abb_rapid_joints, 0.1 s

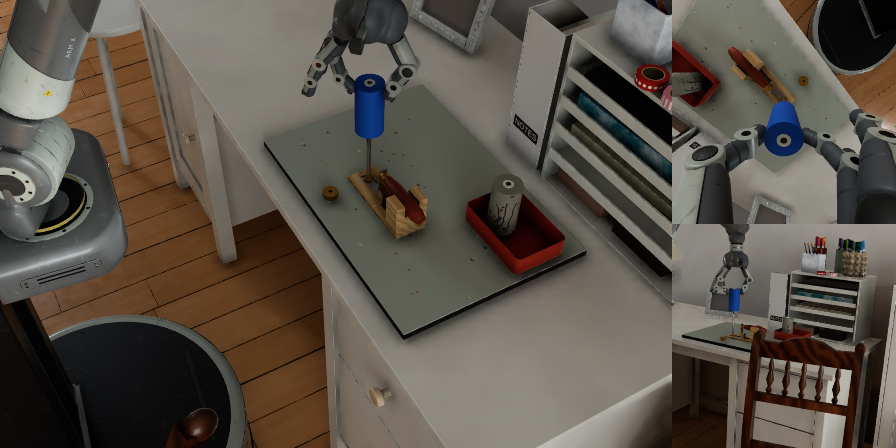R joints 24 21 31 93 -34 81 -155, 600 -1 234, 0 0 -100, -77 63 0, 42, tips 0 -34 175, 30 95 177, 0 31 177, -30 95 176. Torso joints 623. Base. Camera 179 -978 1051, 23 64 -73, 93 -36 -2
MoveAbsJ [24.3,20.9,30.6,93.4,-34.4,81.4,-155.2], vmax, fine, tool0;
g_MoveTo 41.6;
Set_thumb [0.0,-33.8,175.1];
Set_index [30.3,94.5,176.7];
Set_middle [0.0,31.1,176.9];
Set_ring [-30.3,94.8,176.2];
Set_torso [622.8];
Set_base [0.0,0.0,0.0];

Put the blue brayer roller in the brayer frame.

MoveAbsJ [24.2,21.2,30.5,93.9,-34.2,80.5,-154.7], vmax, fine, tool0;
g_MoveTo 27.0;
Set_thumb [0.0,-2.4,163.1];
Set_index [30.3,94.4,176.8];
Set_middle [0.0,-15.9,154.8];
Set_ring [-30.3,94.7,176.3];
